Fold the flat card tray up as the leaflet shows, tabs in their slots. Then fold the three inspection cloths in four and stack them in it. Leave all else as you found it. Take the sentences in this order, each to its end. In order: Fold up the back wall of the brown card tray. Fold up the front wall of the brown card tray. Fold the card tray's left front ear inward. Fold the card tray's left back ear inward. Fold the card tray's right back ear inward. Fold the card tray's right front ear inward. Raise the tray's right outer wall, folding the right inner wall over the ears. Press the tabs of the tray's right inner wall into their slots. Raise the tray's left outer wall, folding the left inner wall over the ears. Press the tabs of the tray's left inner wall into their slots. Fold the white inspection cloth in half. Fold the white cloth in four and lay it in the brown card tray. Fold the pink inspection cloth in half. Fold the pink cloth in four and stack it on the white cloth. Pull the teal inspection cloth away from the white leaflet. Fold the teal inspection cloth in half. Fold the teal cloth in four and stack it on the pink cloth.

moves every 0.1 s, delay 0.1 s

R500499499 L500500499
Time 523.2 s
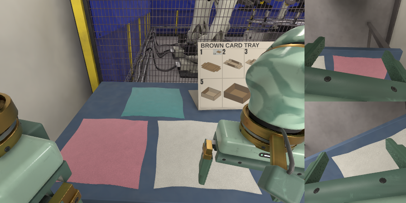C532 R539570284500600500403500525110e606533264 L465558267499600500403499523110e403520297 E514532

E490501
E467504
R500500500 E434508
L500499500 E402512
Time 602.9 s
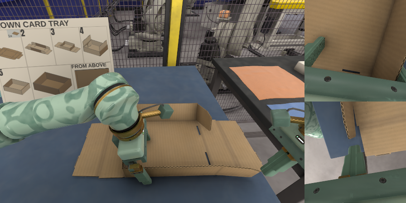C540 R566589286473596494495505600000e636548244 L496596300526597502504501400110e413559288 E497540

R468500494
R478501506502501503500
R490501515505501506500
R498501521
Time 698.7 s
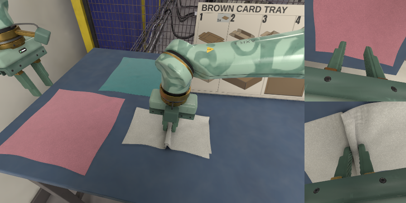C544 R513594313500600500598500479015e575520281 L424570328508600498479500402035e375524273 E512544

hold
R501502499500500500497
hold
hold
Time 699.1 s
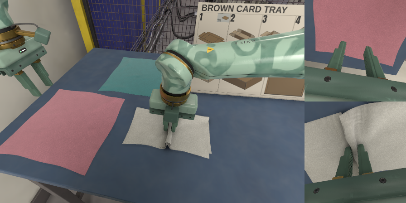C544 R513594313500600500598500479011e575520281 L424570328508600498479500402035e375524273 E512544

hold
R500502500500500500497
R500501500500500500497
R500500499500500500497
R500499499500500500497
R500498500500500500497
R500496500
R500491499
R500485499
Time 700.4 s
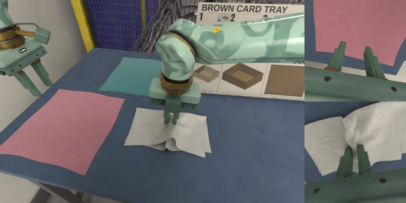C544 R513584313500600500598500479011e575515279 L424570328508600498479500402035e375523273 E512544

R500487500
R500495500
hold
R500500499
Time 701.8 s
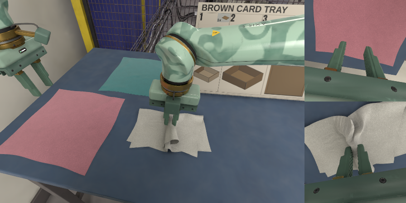C544 R513587313500600500598500479011e575516280 L424570328508600498479500402035e375524273 E512544

R500510499
hold
hold
hold
hold
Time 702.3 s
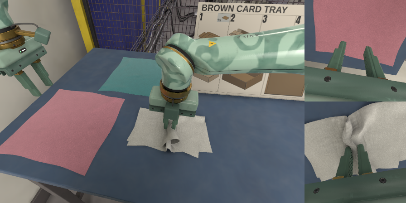C544 R513591313500600500598500479011e575519281 L424570328508600498479500402035e375524273 E512544

R501497500500500500533 L509501499500500500509
R502492500 L519503500
R504481500500497500500 L523503500
R506473501500494500500 L522503500
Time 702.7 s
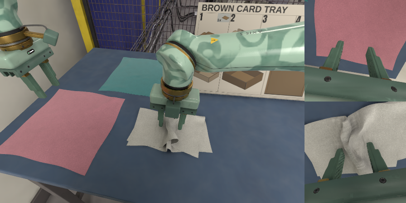C544 R513589313500600500598500480044e576518280 L429571329508600498479500402044e376523275 E512544

R507480502500489500500 L521503500
R509493503501484500500 L522504500
R511499503501482501500 L522504501
R511499503501482501500 L522503500
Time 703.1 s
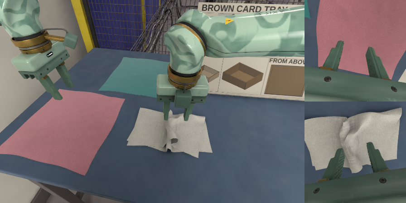C544 R517582314500600501600500499044e578513278 L438573329508600498479500402044e381521280 E512544

R511499503500482500500 L521502500
R511499503500482500500 L521503500
R511499503501482500500 L522503500501500500500
R511499502501483500500 L522503500
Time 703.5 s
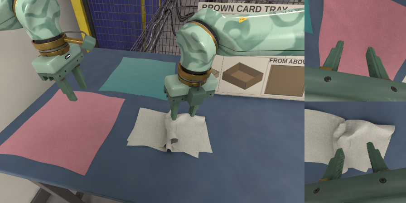C544 R522582316498600501596501527044e582513277 L448574329507600498479500402044e386520286 E512544

R510499502501483500500 L521503500
R510499503501482500500 L521504500500500501500
R511499503501482500500 L521503500
R511499503500482500500 L522503500
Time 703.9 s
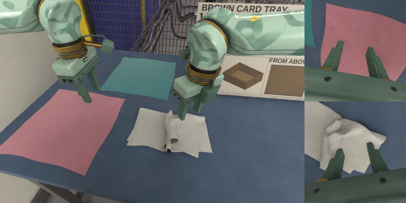C544 R526582317498600502585501552044e586513275 L457576329506600499479500402044e392519291 E512544

R510498503500482500500 L522503500
R510498503501483500500 L521503500e516498510
R511499503501483500500 L521503500e516497509
R511500502501482500500 L521503500
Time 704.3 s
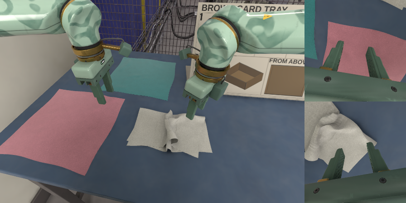C544 R531582319497600502568501573044e589513274 L467578330506600498479500402044e399519296 E512544

R511500502501482500500 L521504500
R510499503500482500500 L521504501
R510498503500482500500 L522503501501500500500
R511498503501483500500 L522503500
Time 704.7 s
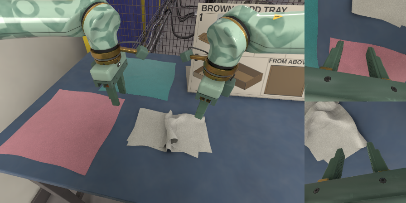C544 R536582320496600501545501589044e591514273 L476580331506600499479500402044e407519300 E512544

R511499503501483500500 L521503500
R510499502501483500500 L519503500500500501500
R506499501500490500500 L512501500
R502499500500497500500 L504500499
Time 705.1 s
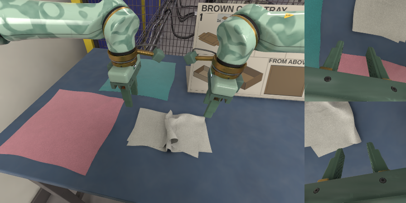C544 R540581322495600501521500598044e594514272 L485581331504600499479500402044e415519304 E512544

hold
hold
R497507501501500504500 L509508501500500496500
R495515502501500507500 L518516502499500493500
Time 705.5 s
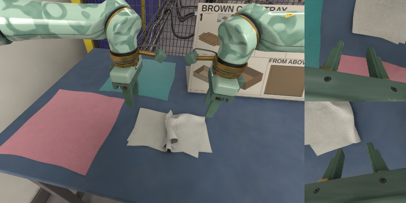C544 R540582322494600501521500598044e594514272 L486582331505600499479500402044e416520304 E512544

R495518503501500508500 L522519503498500492500
R495517503502500507500 L520518502498500493500
R496513501502500504500 L512513501499500495500
R498508499 L504509500
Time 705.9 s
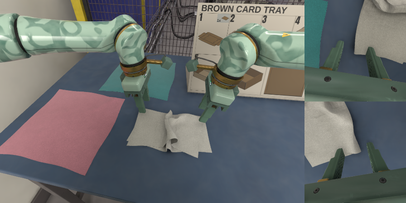C544 R538590323484599503520500598044e598521272 L495590332516599496479499402044e419527307 E512544

R499506499 L501507499
R500507499 L500506499
R500506500 L500505499
R500503500 L500504500
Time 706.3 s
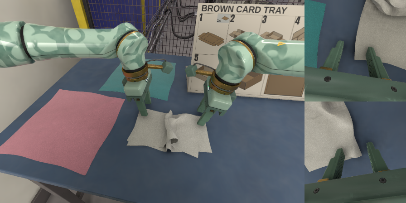C544 R538593323483599504520500598044e598524272 L495593332517598496479500402044e420530307 E512544

R500502499 L500503500
R500503499 L500503499
hold
hold
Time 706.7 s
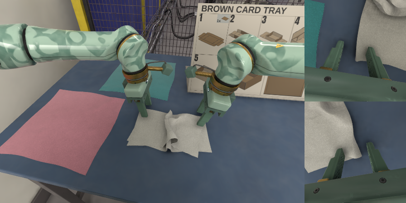C544 R538594324483598504520500598044e598524273 L495595332517598496479500402044e420531308 E512544

hold
R500503499500500500497 L499502500500500500497
hold
R500503500500500500497 L500502500501500500497
L500502500
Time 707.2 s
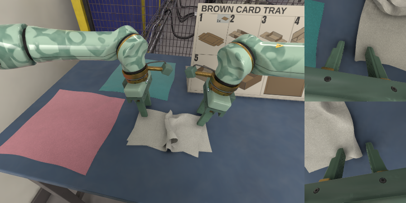C544 R538594323483598504520500598041e598524273 L495595332517598496479499402041e420531308 E512544

R500503500500500500497 L500502500500500500497
hold
R500503501501500500497 L500502501501500500497
hold
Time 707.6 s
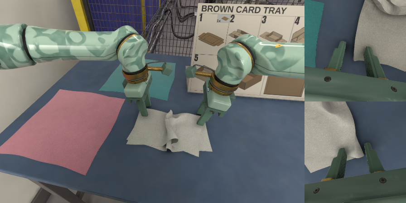C544 R538594323483598503520501598035e598524273 L495595332517598496479499402036e420531308 E512544

R501503500501500500497 L499502500500500500497
hold
R500503501500500500497 L500502500500499500497
hold
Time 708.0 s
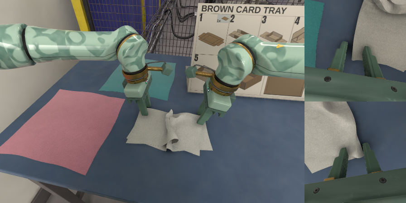C544 R538594323483598504520500598030e598524273 L495595332517598496479500402030e420531308 E512544

R500503500500500500497 L500502501501500500497
hold
R501503500501501500497 L500502500500500500497
hold
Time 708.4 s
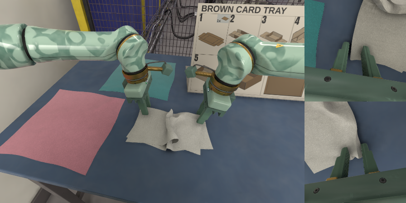C544 R537594323482598503520501598024e598525273 L495595332517598497480500402025e420531308 E512544

R500503500500500499497 L500502500500500500497
R500503500
R500503500500500500497 L500502500500500500497
hold
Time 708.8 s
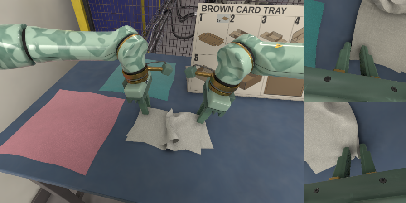C544 R538594323483599503521500598019e598524273 L495595332517598496480500402019e420531308 E512544

R501503500500500500497 L500502501500500500497
hold
R500503501500500500497 L499502500501500500497
hold
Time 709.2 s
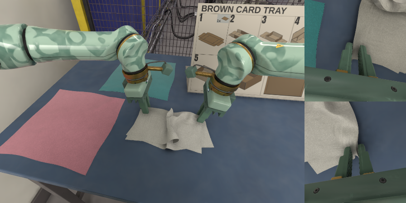C544 R538594323483598503521500598013e598524273 L495595332517598496479500402013e420531308 E512544

R500503500500500500497 L500502500500500500497
L500502500
R500503500501500500497 L500502499500500500497
hold
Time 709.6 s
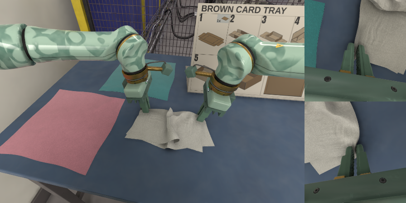C544 R538594323483598503521501598007e598525273 L495595332517598497479500402007e419531308 E512544

hold
hold
R500502500500500500497 L500501500499500501497
R500501500500500500504 L500500500
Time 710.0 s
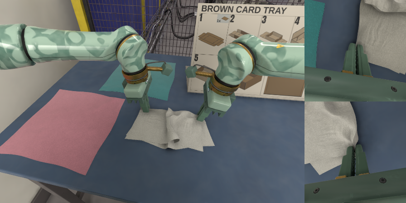C544 R538594324482598504521500598003e599525273 L495595332517598497479500402002e419531308 E512544

R500501500500500499504 L500499499500500500500
R501499499 L499498499501500500504
R502494499499500499500 L497494500
R504488498499500498500 L495488500500500502500
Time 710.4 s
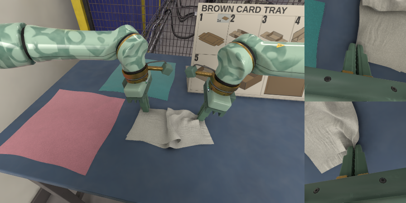C544 R538593323483599504521500598002e598524272 L495594332517599497479500402002e420530308 E512544

R507482496499500496500e497483497 L491482500500500504500
R511479493499500494500 L488478499501500506500
R512477491499500494500 L486477497502500507500
R512478490498500494500 L487479495502500507500
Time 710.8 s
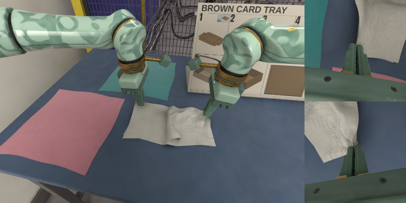C544 R541585321490599502521500598002e598518271 L491586332510599498480500402002e419525306 E512544

R507487493499500496500 L492487496
R502496497
hold
L500499500
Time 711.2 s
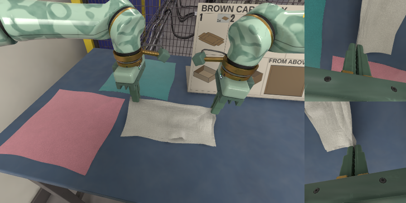C544 R544581319494600501521500598002e598513268 L488581331505600499479500402002e418520305 E512544

hold
R499497498 L499497498
R498487491 L498487491
R497474483 L496475482
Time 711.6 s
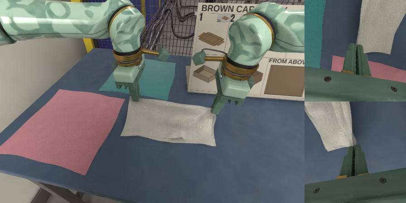C544 R544580318494600501521500598002e598512268 L488580330505600499479500402002e418520305 E512544

R495468474 L494468474
R494469469499500500500 L494468469
R492471466 L493472465
R491474462 L492475462
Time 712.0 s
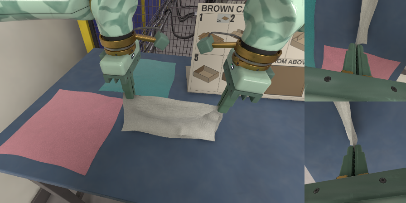C544 R542567307495600502521500598002e601505262 L485567319506600500479501402002e413513301 E512544

R491479459 L491479459
R491483458 L492483458e488489489
R491489459 L492489459498500500500e490491490
R491493461e504491488 L492493461
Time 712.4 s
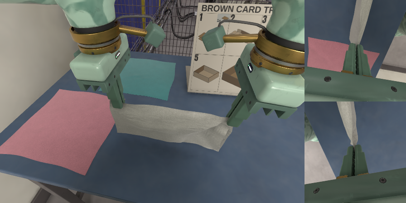C544 R538558289495600502521499598002e605500255 L481559302505600500479501402002e407508296 E512544

R492496467 L493496466
R493498473498500501500 L495499473
R496500483 L497501483498500500500
R498502493498500501500 L499502493497500501500
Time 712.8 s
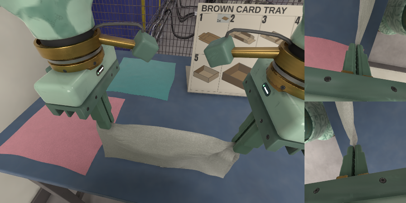C544 R536557276495600501521500598002e606497251 L478558289505600499479500402002e404506294 E512544

R500505502496499501500 L501504501497500501500
R502508509495499501500 L502507509496500501500
R504511516495500501500 L503511517495500501500
R505514521495500501500 L504514521494500501500
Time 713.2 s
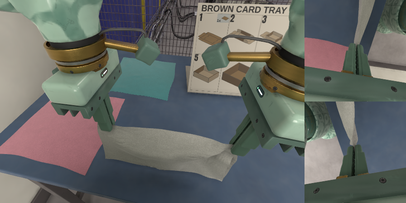C544 R536559278493600495520506598002e606499253 L479560290504600493479494402002e405508295 E512544

R506517524494500501500 L505516523494500501500
R506519525494500501500 L505519525494500501500
R506520525494500501500 L505521526494500502500
R506522526494500501500 L505522526494501502500
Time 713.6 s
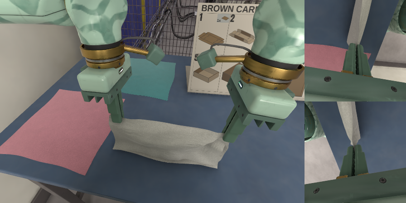C544 R538567289491598485520517597002e605505259 L481568301502598483480483404002e408513299 E512544

R506523526494500501500 L505522526494501501500
R506523525495500501500 L505523526494500501500
R506523525495500501500 L505523526495500501500
R506522525494500501500 L505522525495500501500
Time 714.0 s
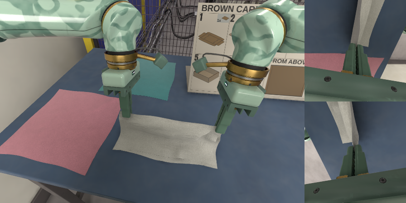C544 R541577301489596475519527594002e601512266 L484578313499596472479473406002e415518304 E512544

R506520524494499501500 L505520524494500502500
R506519522494499501500 L504518523494500502500
R505517520494500501500 L504515521494500501500
R505514519495500501500 L504513519495500501500
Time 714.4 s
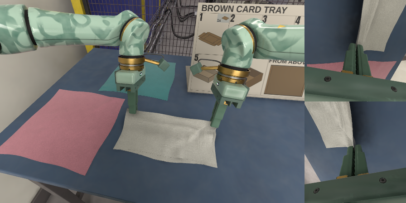C544 R543586311487593465518537591002e594519274 L486587323497593463480463409002e424524308 E512544

R504509516496500500500 L503509516496500501500
R503505513498500500500 L502506513498500501500
R502502507 L501502507
hold
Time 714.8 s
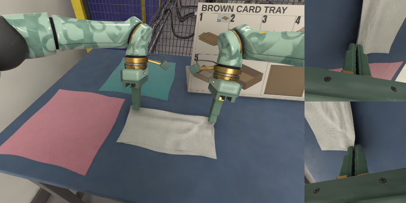C544 R544590318486590460517542589002e587524278 L487591330497591458480458411002e433527309 E512544

L500499499
hold
R500499500500500500540 L500499500500500500540
R500498501500500500540 L500498501500500500540
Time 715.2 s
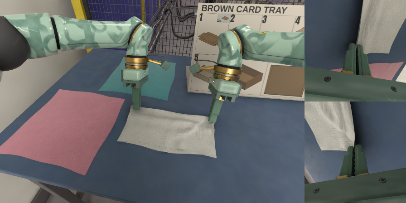C544 R544590318486591460518542589005e587525278 L488591330497591458480458411002e434527310 E512544

R500496502500500499525 L500496502500500500540
R501490505502500499500 L501490505503500500500
R502483508505500499500 L502484508506500499500
R502481507508500498500 L502481506507500498500
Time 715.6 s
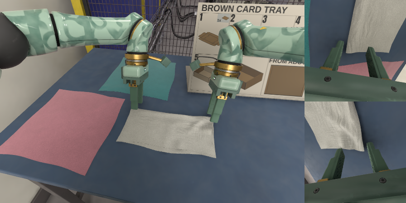C544 R545587320487592462518540590044e586523278 L488588332497592461480461410044e434526309 E512544

R501483504508500498500 L501483504508500498500
R500489502505500499500 L500489502
R500496500502500500500
hold
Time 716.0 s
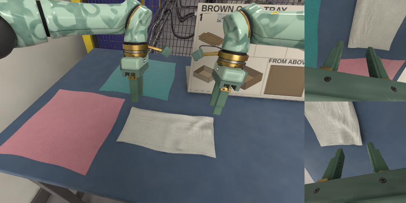C544 R545582322489595471519531593044e587519277 L488583334499595469480469407044e432522308 E512544

hold
R500492501504500499515 L500492501504500499516
R500485503507501498500 L501485502508501498500
R500486500505506498500 L500485496508506498500
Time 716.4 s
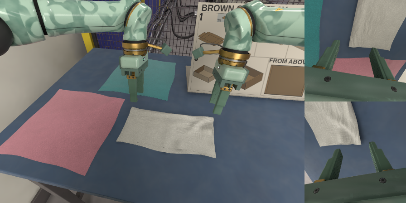C544 R545580323489596475519527594060e588517276 L488581335500596472479473406060e431521308 E512544

R499491498503512497500e504490494 L498490491506511497500
R499493497501514497500 L498493489505513496500
R499492497501514497500 L498493488505514497500
R499493496501514497500 L499492488505514497500
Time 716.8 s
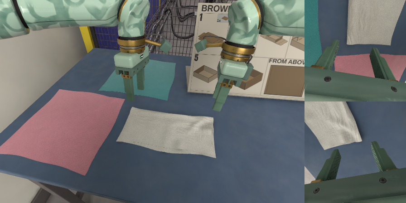C544 R545576322490598480536522591059e590513273 L488577331501598482463483409060e425517306 E512544

R499493496501514497500 L499492488505514497500
R499493497501514497500 L498492488504514497500
R499494497500513498500 L498492488504514497500
R498496497500514498500 L500495489505514498500
